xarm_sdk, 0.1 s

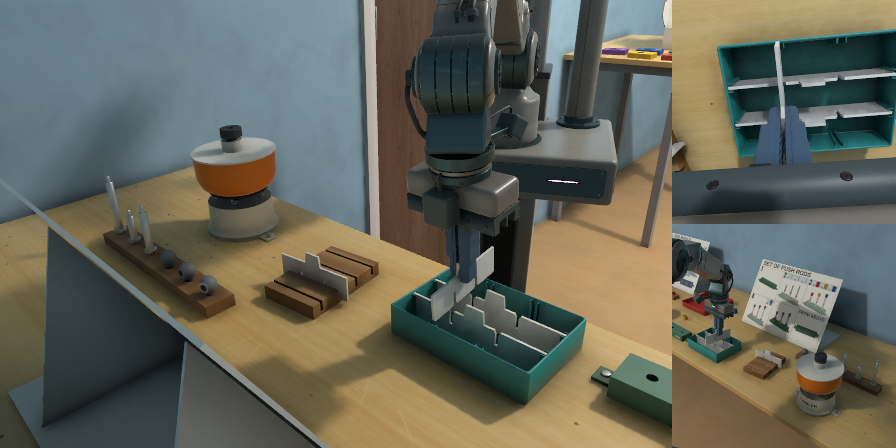R 667 32 87, -10 6 -99, 42 91 1, 2. Camera 1222 117 410, -83 -36 -43, -37 93 -5
arm.set_servo_cartesian([667.0, 31.8, 87.5, 179.6, -6.7, 155.1])
arm.set_gripper_position(17)

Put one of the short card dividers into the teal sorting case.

arm.set_servo_cartesian([670.8, 29.9, 77.3, 179.6, -6.7, 155.1])
arm.set_gripper_position(2)
